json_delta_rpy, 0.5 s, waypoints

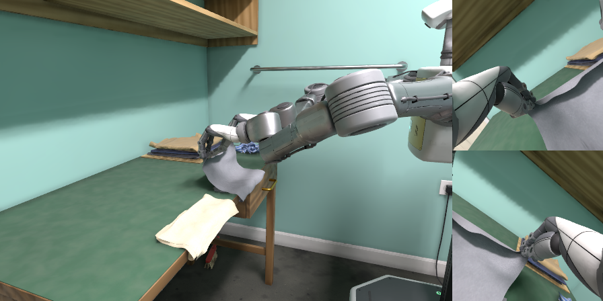R 754 71 925, 58 3 -81, 81 3 58, 0, tips 18 50 135, 27 58 137, 7 54 135, -12 51 131. L 753 296 922, 58 -2 -81, -81 2 -58, 0, tips 17 -43 133, 26 -54 136, 6 -48 134, -11 -51 131. Base. Camera 335 1139 1171, 37 -90 -25, -93 -38 -1

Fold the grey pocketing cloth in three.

{"right": {"position": {"x": -26.9, "y": 1.0, "z": -25.8}, "rotation": {"roll": 0.3, "pitch": -5.2, "yaw": 0.0}, "thumb": {"thumb_x": 6.2, "thumb_y": 43.4, "thumb_z": -27.0}, "index": {"index_x": -9.1, "index_y": -30.0, "index_z": -15.3}, "middle": {"middle_x": -1.9, "middle_y": -12.9, "middle_z": -7.4}}, "left": {"position": {"x": -27.1, "y": 0.3, "z": -25.2}, "rotation": {"roll": -0.1, "pitch": -5.1, "yaw": 0.1}, "thumb": {"thumb_x": 4.9, "thumb_y": -38.4, "thumb_z": -22.0}, "index": {"index_x": -9.4, "index_y": 26.4, "index_z": -14.1}, "middle": {"middle_x": -1.3, "middle_y": 10.2, "middle_z": -6.3}, "ring": {"ring_x": 0.1, "ring_y": 0.1, "ring_z": 0.3}}}
